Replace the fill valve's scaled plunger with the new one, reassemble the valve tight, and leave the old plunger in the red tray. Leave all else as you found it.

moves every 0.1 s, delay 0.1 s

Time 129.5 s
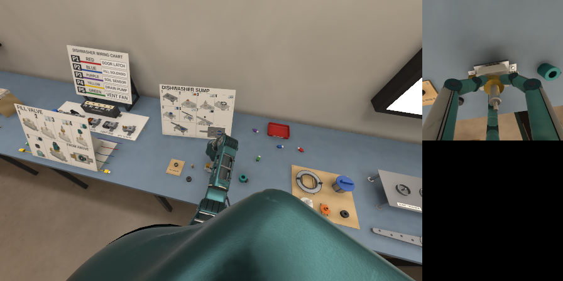C555 R506696355502600495551495414030t500480651i520512651m477513651e499639278 E451554

R501501499502532499500t499525486i462484473m539480472
Rt499525486i462484473m539480472
R500501500t499525486i462484473m539480472
Ri462484473m539480472
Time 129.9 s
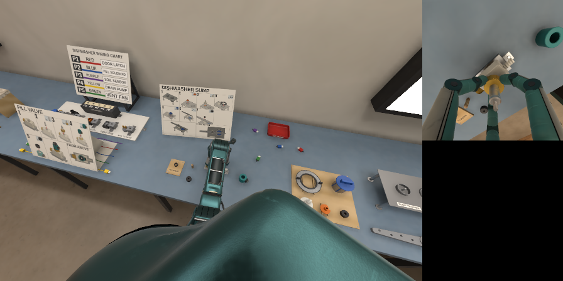C555 R506696355500600495504495400030t500480651i520512651m477513651e496641275 E451554

R500501499t500519491i470486482m531484481
R500501498500499500500t500507497i489496495m512494495
R500502497500498500500t500499500i500500501m500500501
R500502496500496500500t500499500i501500500m499500500
R500502496500491500500t500499500i501501500m499501500
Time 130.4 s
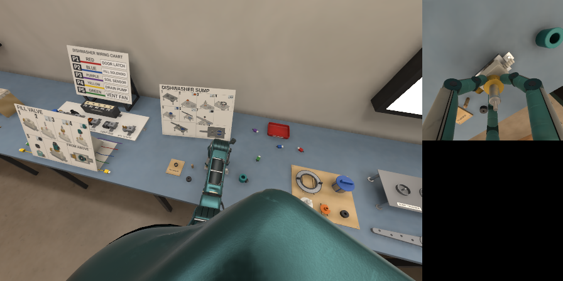C555 R506696355500600496506496400033t500478652i522513652m476514652e496641275 E451554

R499502497500475500500t500499499i501501499m499501499
R499501498500457500500t500496499i504502500m497502500
R500500499500449500500t500495499
R500499501501448500500t500495500i503502501m498501501
